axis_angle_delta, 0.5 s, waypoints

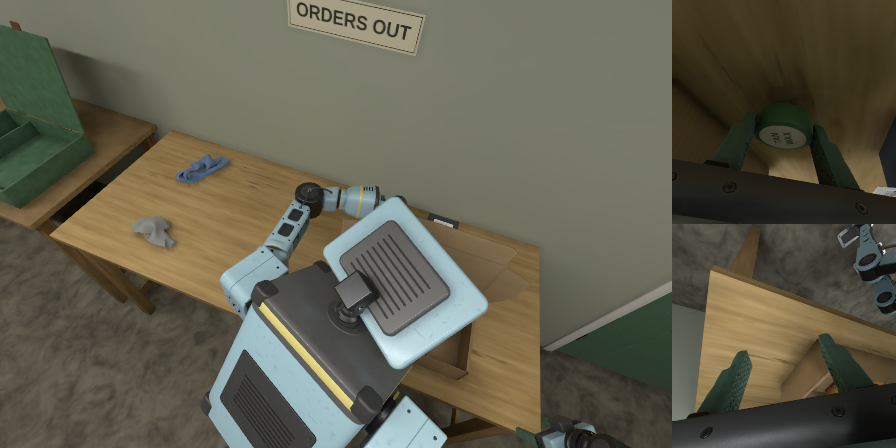R 336 -476 170, 17 30 -94, -86 50 0, 70. L 586 70 47, -4 -50 -87, 100 -7 -1, 54. Base. Camera -106 -148 1071, 46 39 -79, 71 -71 6

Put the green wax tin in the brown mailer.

right position: 0.0 0.0 0.0
left position: -6.5 16.3 5.8; rotation: -0.02 0.05 1.00 3.7; gripper: 5.1
base: 0.0 0.0 0.0
